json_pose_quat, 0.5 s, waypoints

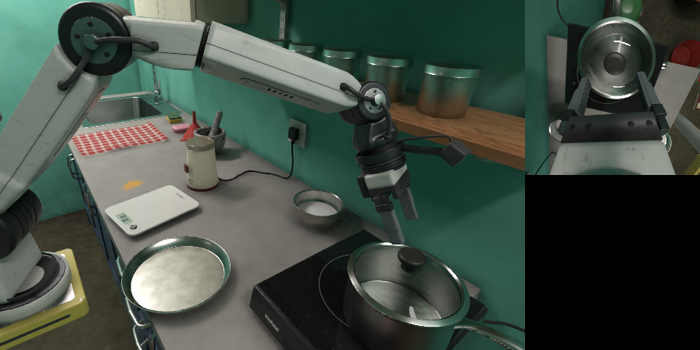R 606 -343 254, 15 -46 -87, -95 -31 0, 68. Camera 195 -538 534, 53 72 -46, 81 -58 3
{"arm": {"position": [0.606, -0.343, 0.254], "rotation": [0.148, 0.785, -0.566, 0.202], "gripper": 0.068}}

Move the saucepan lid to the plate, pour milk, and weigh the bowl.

{"arm": {"position": [0.610, -0.359, 0.221], "rotation": [0.147, 0.787, -0.563, 0.203]}}
